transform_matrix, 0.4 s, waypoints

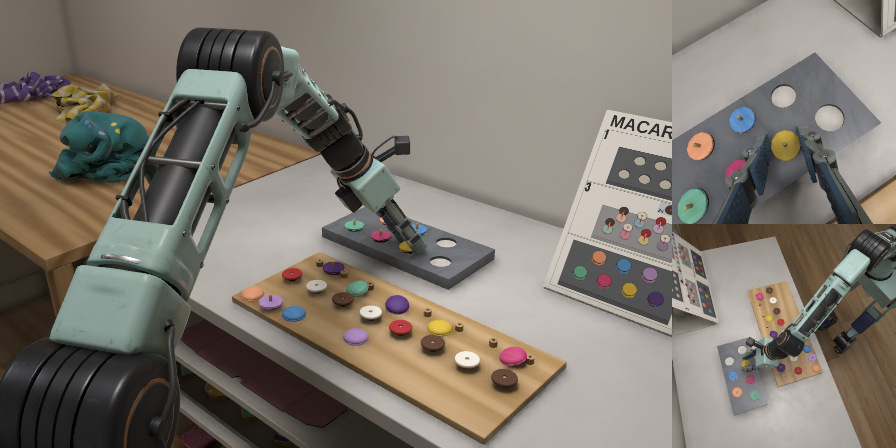R 769 45 847, 46 -31 -83, -57 -82 0, 35. Camera -259 -383 1421, 78 43 -44, 47 -88 -3
matrix: 0.686 -0.566 0.458 0.769 -0.473 -0.825 -0.310 0.045 0.553 -0.004 -0.833 0.847; gripper: 0.035

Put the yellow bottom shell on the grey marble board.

matrix: 0.689 -0.566 0.453 0.769 -0.477 -0.824 -0.304 0.045 0.546 -0.007 -0.838 0.846; gripper: 0.050
